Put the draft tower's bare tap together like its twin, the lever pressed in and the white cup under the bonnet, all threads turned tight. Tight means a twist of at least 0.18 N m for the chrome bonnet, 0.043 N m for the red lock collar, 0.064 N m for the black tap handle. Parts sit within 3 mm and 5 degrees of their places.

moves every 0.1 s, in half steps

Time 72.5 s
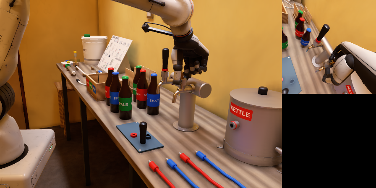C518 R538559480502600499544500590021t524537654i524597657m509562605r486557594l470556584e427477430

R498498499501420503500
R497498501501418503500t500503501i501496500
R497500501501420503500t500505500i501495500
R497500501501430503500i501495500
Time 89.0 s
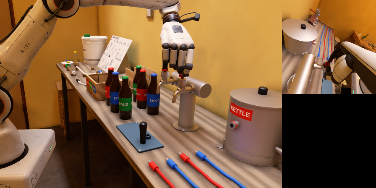C518 R536551479501600500511500401007t525546655i526584656m509564590r485561579l469560572e438489454

R500502500501544503500t500502499i500498499
R498502499t500499500i500501500
R498500499
Rt501498500i500502500
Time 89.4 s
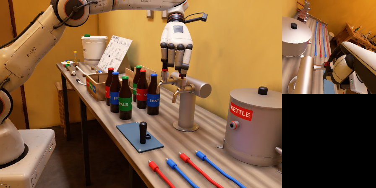C518 R536552480500600500498500400008t525545655i525585656m509564590r485561579l469560572e444495457

R500498496500480500500t500497500i499503500
R503498492500456500500t500495500i499505500
R500494493501440498500t500497500i500505500m500499507r500498506l501498505
R500494496501430498500t500499500i500503500m500498510r500498505l500498505
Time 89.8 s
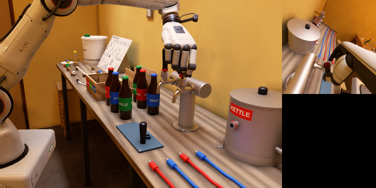C518 R537552479499600500532500405014t525541655i525591656m509562594r485559583l469558575e437487453

R499494497501424498500m500498510r501498509l500497508
R501496498502420497500m500500508r500499506l500499505
R501496498502418497500r500500505l501501504
R501494498502416497500m500500503r500500503l501500502
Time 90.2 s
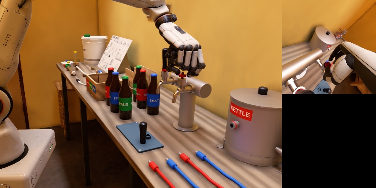C518 R537552479498600499581501442014t525541655i525591656m509562604r486558590l469557581e422477443

R501494498504414498500m500500502r500500503l501500502
R501494498504416498500
R501494498504422498500r500499502l501499502
R499494497504434498500
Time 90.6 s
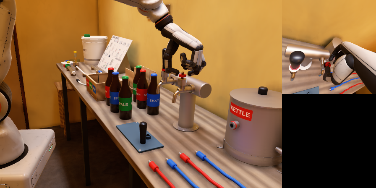C518 R538552479498600499600502492014t525541655i525591656m509561605r486558593l470556583e413472434

R499496497504442498500
R501494498504448498500
R500496500504450498500
R500496500504450498500
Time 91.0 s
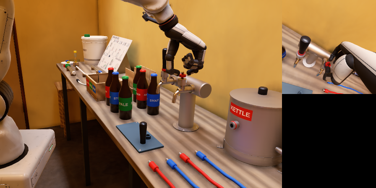C518 R538552480500600499592501538014t525541655i525591656m509562605r486557594l470555584e412472431

R500496500503450499500
R500496500503450499500
R500496500503448499500
R500498500503442499500
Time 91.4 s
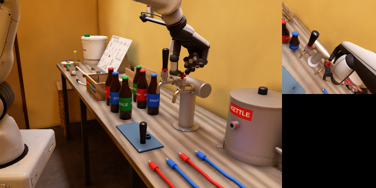C518 R539551480501600499570500571014t525541655i525591656m509562605r486557594l470555584e417473430

R500496500503438502500
R499496502503430502500
R499498502502424501500
R497498501502422501500
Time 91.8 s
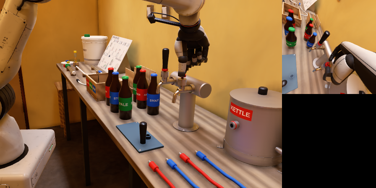C518 R539552481502600499523500597014t525541655i525591656m509562605r486557594l470555584e431479430

R496498502501420503500
R494498501501424503500t500505500i500496501
R496498500500426504500
R496498500500442504500t500504500i500495500
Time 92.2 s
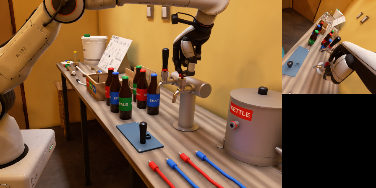C518 R538551481502600500467501594009t525545655i525588657m509562605r486557594l470555584e449491433

R497500501500470504500t500498500i501494500
Ri501494500
Ri501495500
Rt500502499i500499499
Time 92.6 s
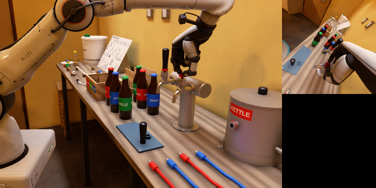C518 R538552481500600500460500592008t525543655i526583657m509562605r486557594l470555584e454496435

Rt500505498i500498497m500500497r500501497l500500498
Ri500498498m500499495r500500496l501500496
R498498499500514500500t500505499i500496499m500500495r500500496
R499498497500540500500m500500495r500500496l501501496
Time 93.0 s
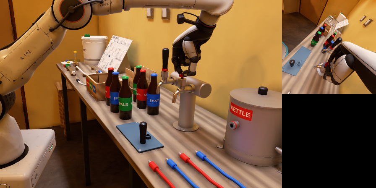C518 R538552481500600499468500595007t524544655i526583656m509561600r486557589l470556580e453495434

R500500496501562498500m500500496r500500496
R500500496501574498500m500500496r500501496l500501497
R500502496501580498500
R499502494502578497500
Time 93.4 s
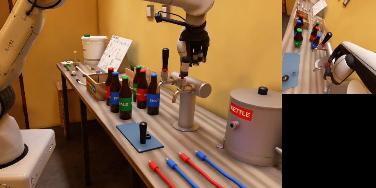C518 R539551481498600500524500597007t524544655i525583656m509562595r486558585l470557577e437482431

R499502494500578496500m500501499r499501499l500501499
R499502494499572497500
R499502494499566497500
R498502496498562496500
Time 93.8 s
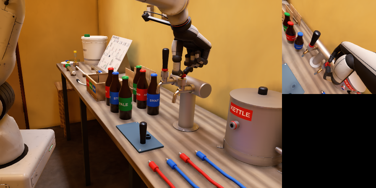C518 R539551480498600501570501571008t524544655i525583656m509562594r486558584l469558576e421475430

R498502496498558496500
R496502495499552497500
R496504495499550497500
R498504496497550498500
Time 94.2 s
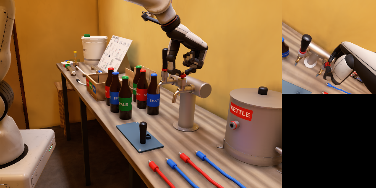C518 R539551479500600501593500538008t524544655i525583657m509562594r486558584l469558576e413472430

R498502496498550499500
R496504495498552499500
R495504497497556501500
R495504497497558501500
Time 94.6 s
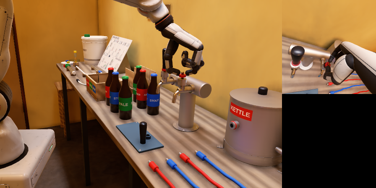C518 R538551479500600502600500498008t524544655i525583657m509562594r486558584l469558576e411472432

R495504497497566501500
R495504497497578501500
R495504497497586501500
R495504497496590502500
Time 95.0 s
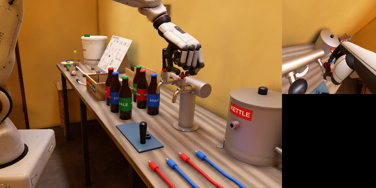C518 R537552479501600502581501441007t524544655i525583657m509562594r486558584l469558576e417474439

R495504497496588502500
R496504500496582502500
R496504500498580503500
R496502500498576503500
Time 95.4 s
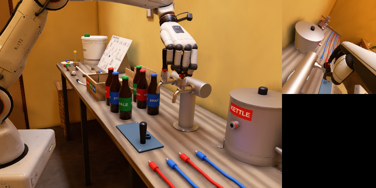C518 R537552479501600501532500405008t524544655i525583657m509562594r486558584l469558576e432483450

R496502500498570503500
R496504500499558502500t501504498i501498499
R496502500501532503500t500501500i500499500
Rt500499500i500501500
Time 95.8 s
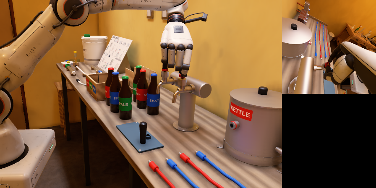C518 R536552479501600500498500400008t524544655i526583657m509562594r486558584l469558576e444494457

Rt500498500i500501500
R498500496499494502500t500497500i499503500
R500498496500470500500t500497500i499503500
R499498497500448500500t500495500i499507500m500500502r500500502l500499502
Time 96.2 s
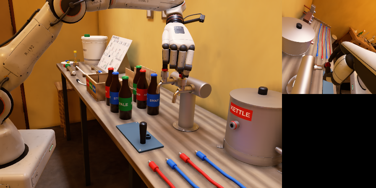C518 R537552479499600500513500401012t524541655i525586657m509562595r486558584l469558576e442492456

R498494496501436498500t500497500m500500503r500498504l501498504
R499496497501428498500t501500500m500499508r500497505l501498505
R501494498501422498500t501503500m500499508r500498504l501499505
R501496498501418498500r500500503l500500502
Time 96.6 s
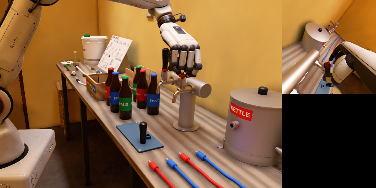C518 R537552479499600499564500423015t525540655i524591657m509561603r486556590l470556582e428480447

R501494498504414498500m500501503r500501502l500500503
R501494498504414498500r500501502
R501494498502414497500r500501502
R500496500504420498500
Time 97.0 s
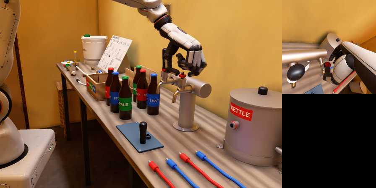C518 R538552479498600499597501477014t525541655i524591657m509562605r486557593l469556585e415473436

R499496497504428498500r500500501l501500500
R501494498504438498500
R501494498504444498500
R501496498504448498500
